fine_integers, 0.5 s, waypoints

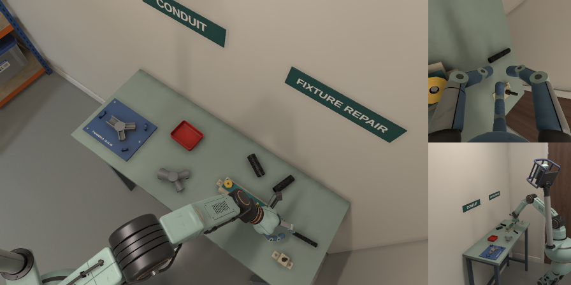R 693 -108 78, 56 -54 -62, -39 -84 38, 27, tips 0 -21 147, 19 11 146, -19 11 146. Base. Camera 373 -82 1079, 24 34 -91, 87 -49 5
69304,-10813,7808,24221,-3187,9418,2722,0,-2149,14685,1874,1091,14636,-1871,1090,14636,0,0,0

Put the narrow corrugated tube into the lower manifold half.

75404,-16186,2625,23658,-3454,9483,2731,0,-2149,14690,1840,1035,14709,-1839,1034,14710,-1,1,0
